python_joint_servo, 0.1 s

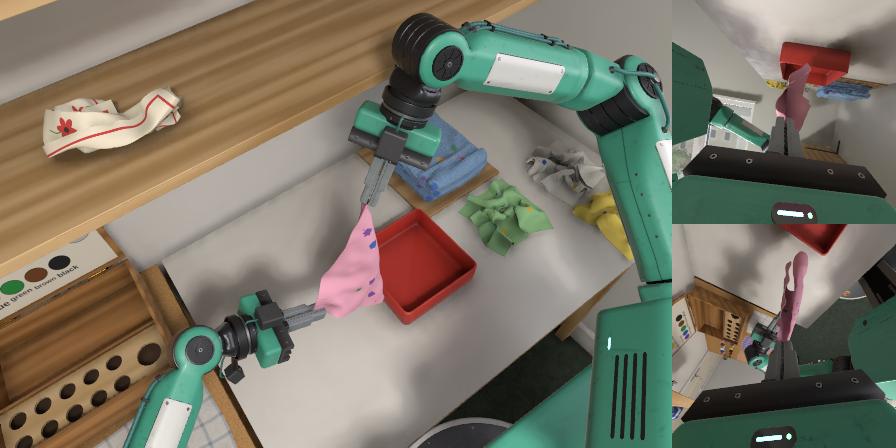R joints 117 21 -73 89 128 -88 -51, 481 42 417, -10 48 -87, -77 -59 -24, 2. L joints 75 71 -67 121 145 -54 -60, 461 169 213, -7 -93 -36, 100 -7 0, 2. Torso joints 474. Base. Camera 134 279 938, 52 -26 -81, -53 -84 -7
right.servo_j([2.038, 0.371, -1.274, 1.546, 2.239, -1.541, -0.892])
right.gripper.move(0.002)
left.servo_j([1.311, 1.236, -1.175, 2.104, 2.529, -0.948, -1.041])
left.gripper.move(0.002)
torso.move(0.474)
base.move(0.000, 0.000, 0.000)

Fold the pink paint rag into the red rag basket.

right.gripper.move(0.000)
left.servo_j([1.318, 1.249, -1.171, 2.105, 2.523, -0.958, -1.027])
left.gripper.move(0.000)
